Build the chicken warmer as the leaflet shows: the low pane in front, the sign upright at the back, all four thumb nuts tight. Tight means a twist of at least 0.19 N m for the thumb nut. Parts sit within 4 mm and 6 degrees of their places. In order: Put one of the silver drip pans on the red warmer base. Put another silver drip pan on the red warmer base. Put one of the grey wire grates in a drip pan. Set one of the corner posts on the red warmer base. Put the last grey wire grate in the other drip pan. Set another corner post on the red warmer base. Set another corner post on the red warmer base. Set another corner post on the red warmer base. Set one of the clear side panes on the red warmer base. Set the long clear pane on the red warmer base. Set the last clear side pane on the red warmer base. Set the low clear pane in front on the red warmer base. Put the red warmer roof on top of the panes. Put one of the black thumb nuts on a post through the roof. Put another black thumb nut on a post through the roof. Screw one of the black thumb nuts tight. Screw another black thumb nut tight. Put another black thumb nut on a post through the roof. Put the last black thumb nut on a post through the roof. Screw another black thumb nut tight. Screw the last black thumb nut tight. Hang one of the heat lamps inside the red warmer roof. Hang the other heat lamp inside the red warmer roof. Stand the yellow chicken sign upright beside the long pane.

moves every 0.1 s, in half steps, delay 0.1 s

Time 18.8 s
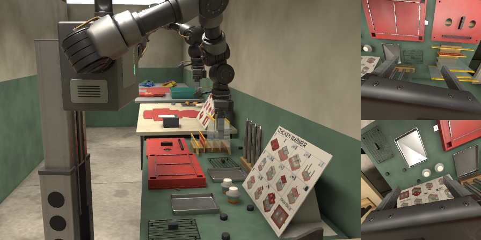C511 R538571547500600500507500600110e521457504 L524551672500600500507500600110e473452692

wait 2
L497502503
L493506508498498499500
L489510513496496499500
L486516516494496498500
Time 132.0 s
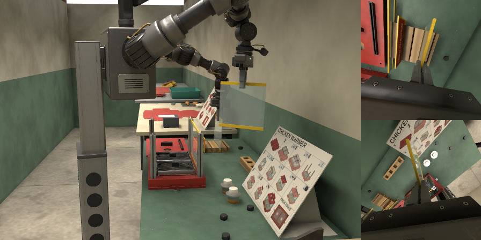C511 R564532586497600495456494411004e547444533 L560597734494600499599506509004e508500729

L500498500
L500480500
L501460498500502500500
L503444500500504500500
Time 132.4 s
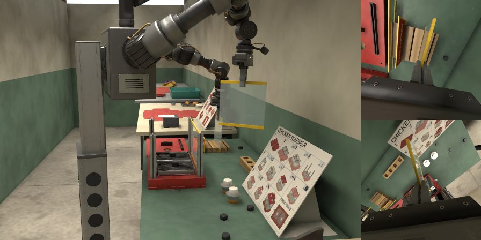C511 R565532586497600495457494410004e547444532 L560593734494600499599506509003e508497730

L501440498500510500500
L498440493501520498500
L495446488500530500500
R499498502 L493450483500534500500
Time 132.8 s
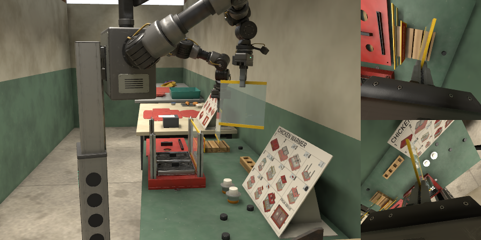C511 R564532586497600495457494410004e547444532 L560581733495600500600505495003e506488732

L489452480500536500500
L485454474500534500500
L484454470500534500500
L483458467500536500500
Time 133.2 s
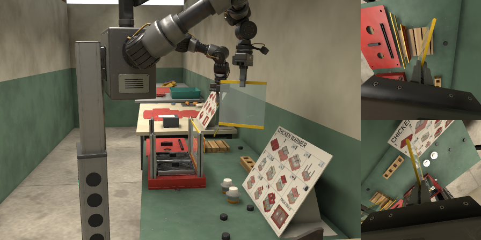C511 R564532586497600495457494410004e547444533 L557571728495600502595505470003e503480733

L482462466500536500500e490460499
L481466467499534502500e491464498
L481466467499532502500e491466498
L484474476500524500500
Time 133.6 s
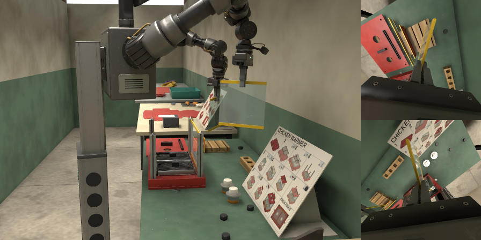C511 R564532586497600495457494410004e547444533 L553564721495600503584506446003e501472733

L490484484500516500500
L494492492
hold
L500498500
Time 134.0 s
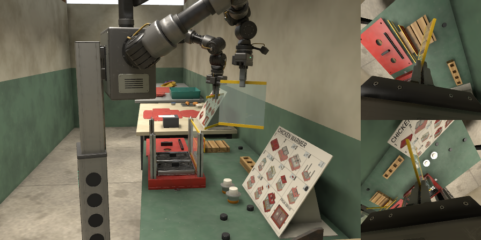C511 R564532586497600495457494410004e547444533 L552562719495600503580506440003e500470734

hold
B499500500
B492500497
B478500492
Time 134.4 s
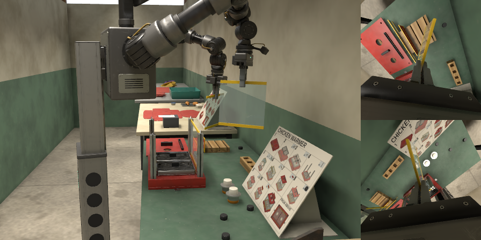C511 R564532585497600495456494410004e546444532 L552562718495600503580506440003e499470733

B463500486
B452501482
B446501480
B446501481
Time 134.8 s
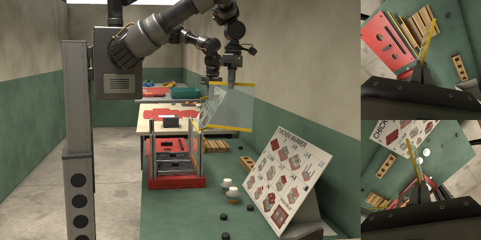C511 R544532573497600495452494413004e523444521 L538562707495600503577506436003e487470724

B449501482
B459501485
B473500491
B487500497
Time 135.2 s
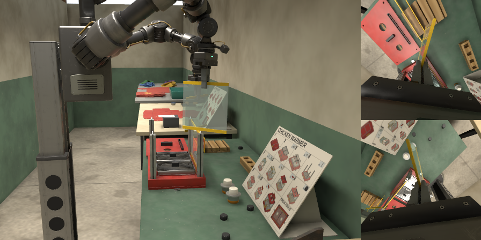C511 R523531563497600495448495415004e502444512 L524561696496600504574505433003e475470717

hold
hold
hold
hold
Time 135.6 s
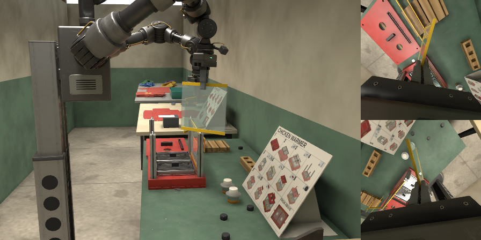C511 R524532563497600495448494415004e501444512 L524562697496600504574506433003e474470716

hold
hold
hold
R489492512500492500500 L493480493500508500500
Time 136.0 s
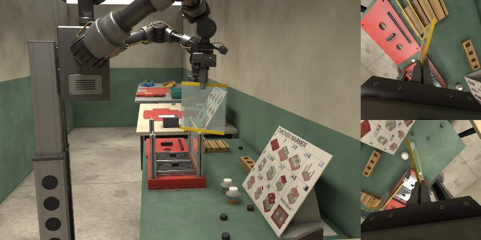C511 R523532563497600495448494415004e501444512 L524562696496600504574506433003e474470716

R477484523502484501500 L481456485499516502500
R462474537503476502500 L468430473497526500500
R452470547503470502500 L458416466496532502500
R447474555503464502500 L454410461496534502500e465426495
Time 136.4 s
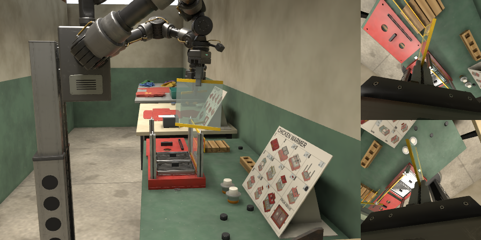C511 R517527570496600496463495407004e500441516 L518549691496600503561505421003e470461717

R445482557505464503500 L454414458496536502500e463420486
R448496554505466503500 L450420453496536502500e462430488
R450510553505466503500 L444426448496536502500e463444494
R455528547505466503500 L439446445496534502500e470460498
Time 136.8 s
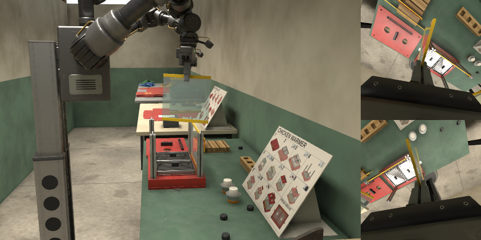C511 R506526582495600498488497401004e500439524 L508532682495600501538503408003e462446715

R461540541505468503500 L435468442496532502500e477472498
R474540526503474502500 L439498445496530502500e490488500
R489532512502482501500 L448522452496526502500e502504501
R498516503 L465534466496522502500e510514502
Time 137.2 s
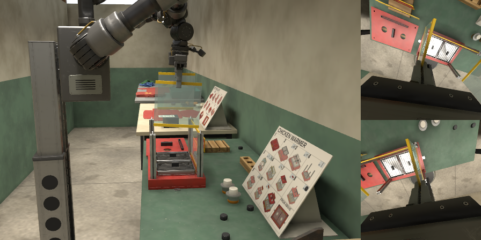C511 R500534588494600499508500400004e504442530 L495530671495600500517501401003e459443715

L482534480496516502500
L491520491
hold
hold
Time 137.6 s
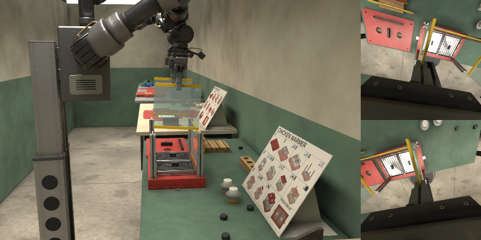C511 R500535588494600499509500400004e504443530 L493535668494600499510500400003e461446716

R498500499
L498500499
R501510498501498498500 L498510499
R501520498 L497520500502502501500
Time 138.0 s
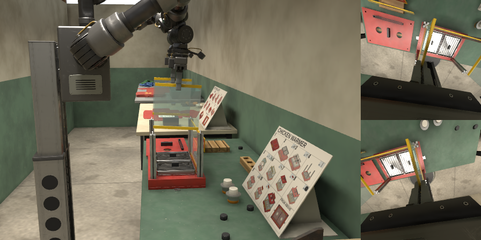C511 R500536588494600500509500400004e504443530 L492536668494600499510500400003e461446716

R500522500 L499520502
R498518499 L502516501
R501510498 L503510500
R503506500 L503506500
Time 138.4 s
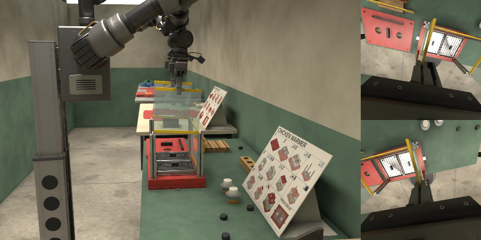C511 R500540588494600500510500400004e506446531 L493540668493600500509500400003e463449716

L503502500500500497500
R500502500500500497500 L500502500501500496500
R496504499501500496500 L496504499501500496500
R491506499502500494500 L491504499499500494500
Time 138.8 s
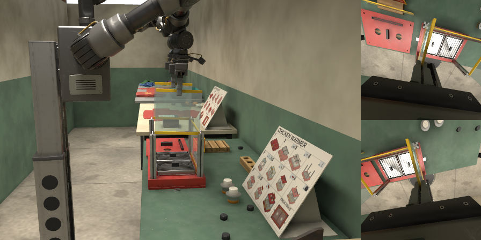C511 R500541588496600500509500400004e506446531 L493541668496600500509500400003e463449716

R490504500502500494500 L488504499500500493500
R490504500499500494500 L488504499
R494502498500500497500 L494502498500500497500
R498500499
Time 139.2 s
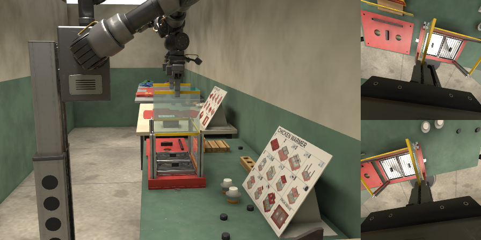C511 R498542588500600500509500400004e506446532 L491542668500600500509500400003e462450718

hold
hold
R498514499 L497514500
R496534499e511516512 L494534501
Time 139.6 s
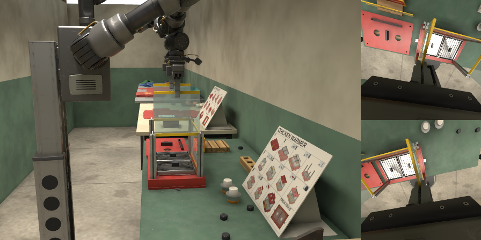C511 R499543588500600500509500400004e507447532 L491543668500600500509500400003e463450718

R496552499 L497552500
R499564502 L500566500
R500578500 L500578500e532548493
R500584500 L500582500
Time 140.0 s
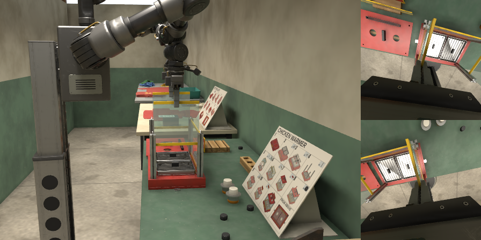C511 R498557588500600500509500400004e512456537 L491557668500600500509500400003e469459718

R500582500 L500582500
R498582499 L498582499
R498582499e519566521 L497582500
R498578499 L497578500
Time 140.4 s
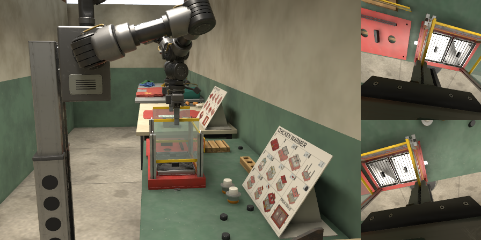C511 R498575588500600500509500400004e517471541 L491575668500600500509500400003e475473717

R500560500 L500560500
R498542499 L500542500
R498528499 L498526499
R498518499 L498518499
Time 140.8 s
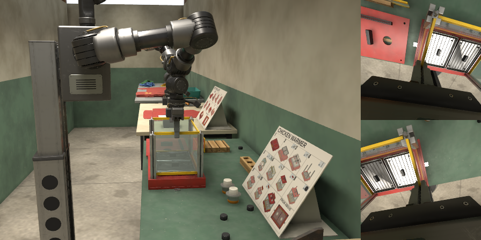C511 R498586588500600500509500400004e519481543 L491586668500600500509500400003e477482717

R498510499 L498510499
R500506500500500500512 L500506500500500500513
hold
hold
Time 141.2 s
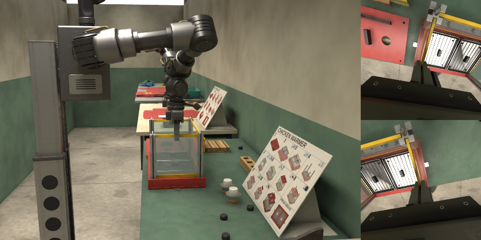C511 R498587588500600500509500400005e520482543 L491588668500600500509500400016e478483716

hold
L500500500
hold
R498500499 L500496500e501490496
R498482499 L500476500
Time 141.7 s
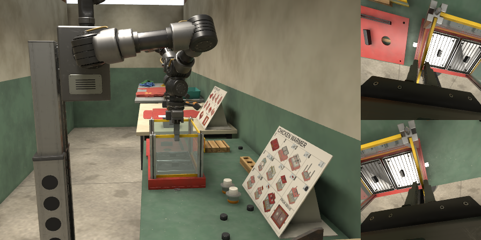C511 R498587588500600500509500400016e519482543 L491588668500600500509500400016e478483716

R501458498500500500526 L500454503500498500500
R505440493 L505446521500490500500
R508438486e488442472 L511452544502480501500
R521444466 L516460568502470501500
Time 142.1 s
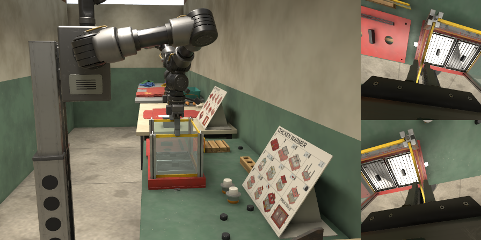C511 R499578587500600500509500400024e518472540 L491579671500600500514500401016e473475720

R537456443 L522470584500464500500
R548480424 L526476589500462500500
R553504415 L527480590500462500500e453488543
R553520415 L527486590500462500500e457504541
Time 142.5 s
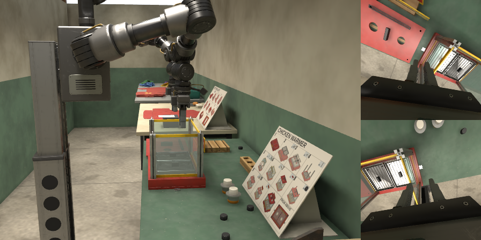C511 R507571574500600500509500400042e515469521 L496572689500600500540500408016e462472731

R548526421 L527490590502462501500e462522540
R539522442 L527500594502462501500e471524531
R525516464e494530457 L528508596500462500500e480516522
R511510481e498526474 L528520593500462500500
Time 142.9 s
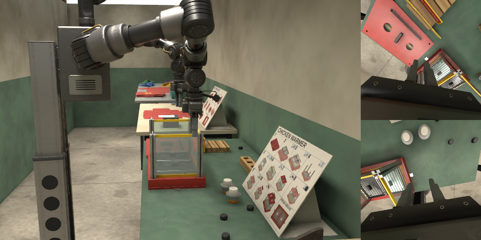C511 R516576559500600501510501400042e513474507 L502571708499600500564500423016e455476738

Re500512490 L528530588503462500500
L530538582503462500500
L531546581503462500500
L530554575501462498500e518554495
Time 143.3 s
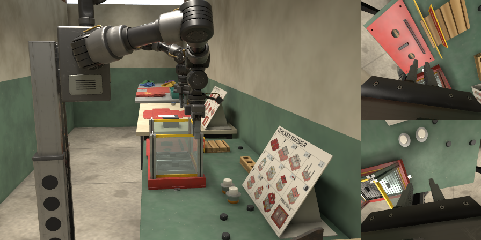C511 R517577558500600500509500400042e513475506 L508578727499600500583501444016e456483739

L529560569501462498500e521564491
L529566567501462498500
L528568561503462500500
L529572559503462500500
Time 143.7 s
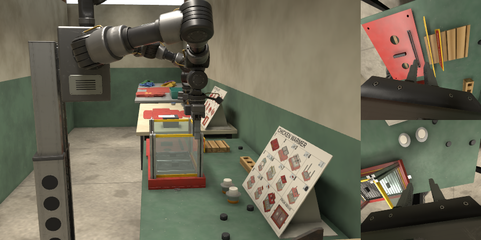C511 R517577558500600500509500400042e513475506 L515591742499600499595501470016e462496736

L529574557501462498500
L525578552500462500500
L520578541502464501500e552600415
L517562524503472500500e534588426
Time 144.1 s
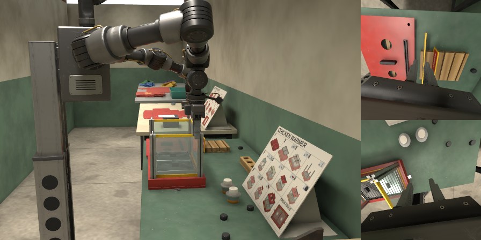C511 R517577558500600500509500400042e513475506 L520607754498600499600502498016e473515722

L512542511503482500500e514562456
L506524502501492498500e503532482
Le499512494
L503502500
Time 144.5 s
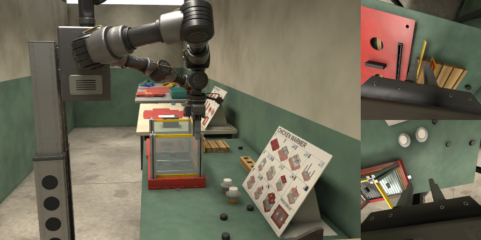C511 R517577558500600500509500400042e513475506 L521615757498600499600502510016e474523716

hold
hold
hold
L499506480501500498500
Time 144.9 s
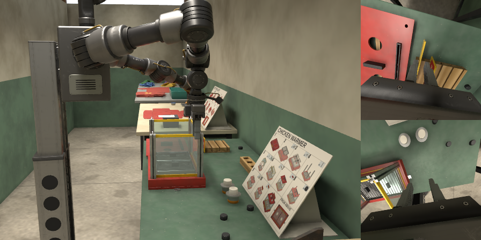C511 R517577558500600500509500400042e513475506 L522615757498600500600502509016e474523716

R500498500 L501512457
L505516437
L507516427500500497500
L509516418501500496500
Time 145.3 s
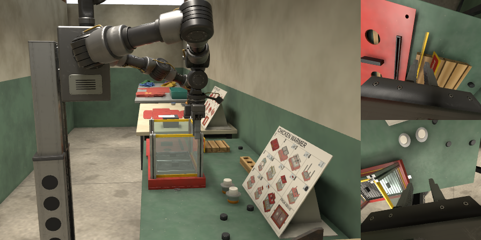C511 R517576558500600500509500400042e513475506 L522618747499600500600501509016e472519721

L508518423501500496500
L505532440
L504546459
L504546481
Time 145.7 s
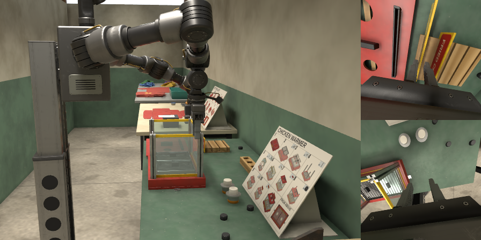C511 R517576558500600500509500400042e513475506 L524623732502600501600498509016e471522720

L502538494
L500520500
hold
hold
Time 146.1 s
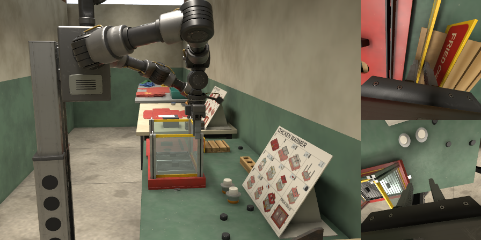C511 R517577558500600500509500400042e513475506 L524630731502600500600498509016e473526717

L498500499500500500484
hold
hold
hold
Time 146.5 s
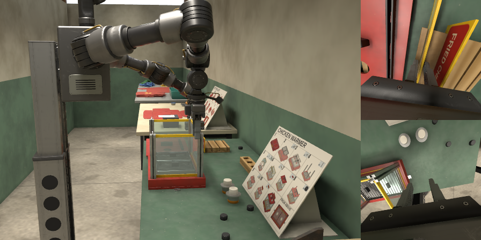C511 R517577558500600500509500400042e513475506 L524630731502600500600498509004e472526717

L500496500
L500478500
L500454500
L498434499
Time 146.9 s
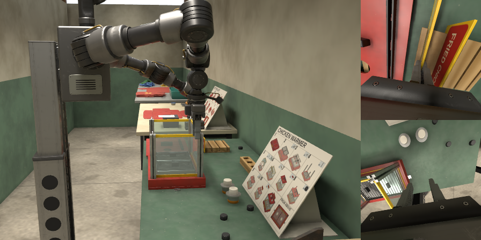C511 R517577558500600500509500400042e513475506 L524627731502600500600498509003e471522720

L499424492
L501414474
L503408458
L505406447e497438515
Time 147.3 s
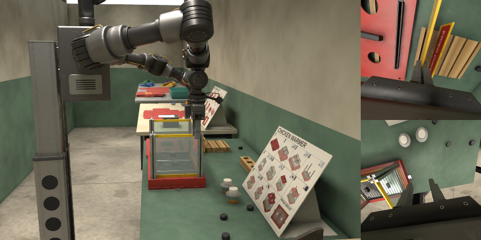C511 R517576558500600500509500400042e513475506 L524610727502600501600498509003e469510728

L505406440e501438506
L504412435e508442496
Re501500498 L507414431e511440491
L503418429e515430486
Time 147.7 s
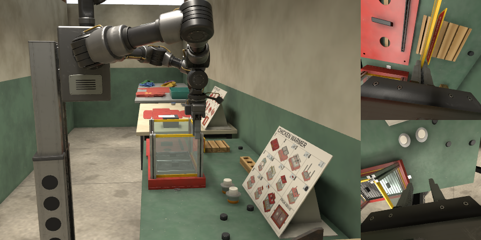C511 R517577558500600500509500400042e513475506 L525591714502600501600498509003e470497728

L500418427e515426479
L494420425e512426476
L486424422e511434474
L479430419e506432475
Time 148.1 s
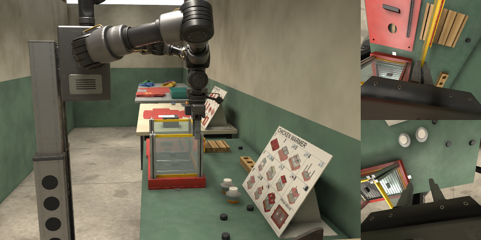C511 R517577558500600500509500400042e513475506 L525573699502600501600498509003e472482723

L467438418e504436473
L454454416e503454478
L444468412e506460475
L439482413502500501500e510462468
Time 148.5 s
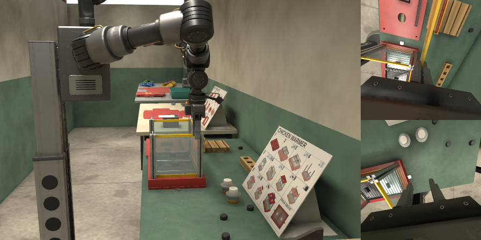C511 R517576558500600500509500400042e513475506 L517562681502600501600498509003e473470718

L433492414e514474466
L429500413500502503500e520488465
L428504415e524496458
L428510418500500503500e529500452
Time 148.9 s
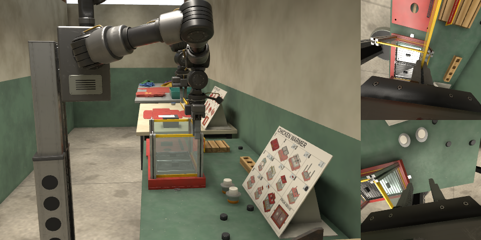C511 R517576558500600500509500400042e513475506 L502560663502600502600498509003e477466710

L428514418e532504440
L428514418e533502433
L428514418e533506425
L429514421500500503500e534510416
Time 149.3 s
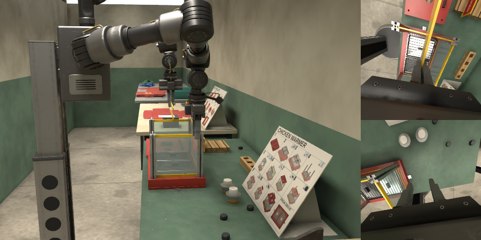C511 R517577558500600500509500400042e513475506 L487563646501600503600498509003e484467696

L431516425e532512410
L443516438e523510421
L456514452
L466512464
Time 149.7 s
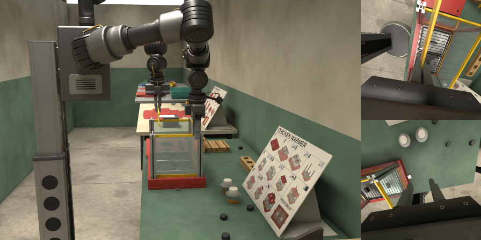C511 R517577558500600500509500400042e513475506 L474566631500600504600499509003e489469679

L475512473
L486506485
hold
hold
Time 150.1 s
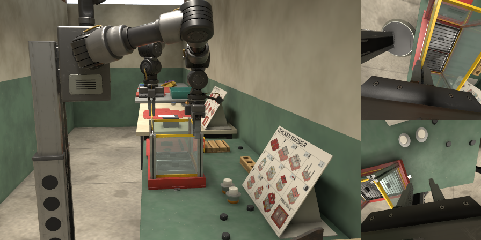C511 R517577558500600500509500400042e513475506 L469568626500600503600500509003e490470673

hold
L500500500502500501500
L500502500
L500510500
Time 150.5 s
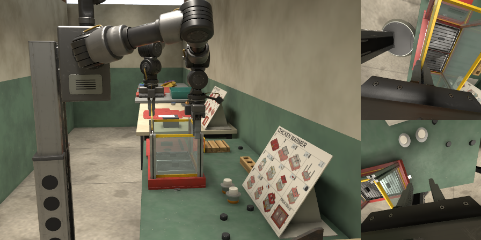C511 R517576558500600500509500400042e513475506 L469568626500600504600500509003e491471673

L500520500
L500522500
L500516500
L501512496
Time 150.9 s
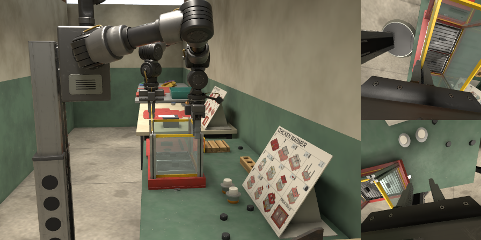C511 R517576558500600500509500400042e513475506 L469572626499600505600500509003e492474671

L500510493
L499508494493500500500
L501508496491500499500
L500510497488500499500
